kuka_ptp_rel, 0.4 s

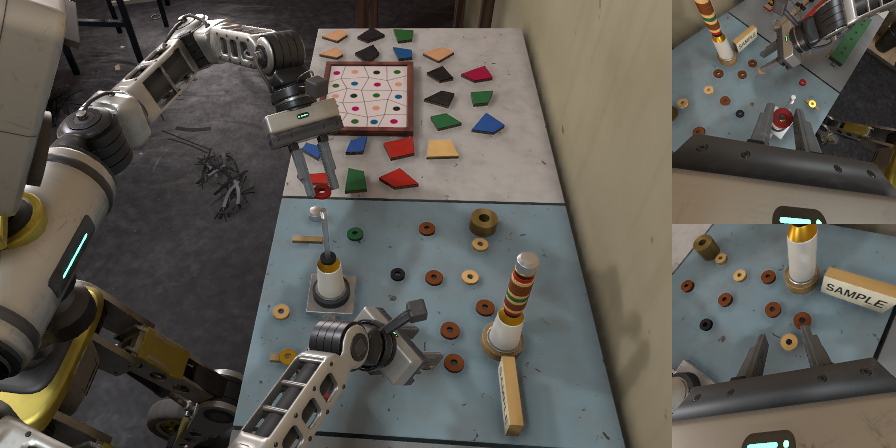R joints 81 21 -93 87 -125 45 39, 574 40 58, 54 46 -71, 65 -76 0, 47. L joints 92 77 -71 121 -66 65 -18, 408 197 242, 33 -62 -71, -89 -47 -1, 27. Torso joints 336. Base. Camera 535 -427 848, -12 66 -74, 99 11 -5

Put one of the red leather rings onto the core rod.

R: PTP_REL {A1 -0.73, A2 -0.34, A3 -0.19, A4 -1.18, A5 -0.27, A6 -0.86, A7 -0.53}
L: PTP_REL {A1 0.60, A2 -0.80, A3 0.58, A4 1.05, A5 -0.17, A6 0.21, A7 2.22}
L: GRIP(0.0)
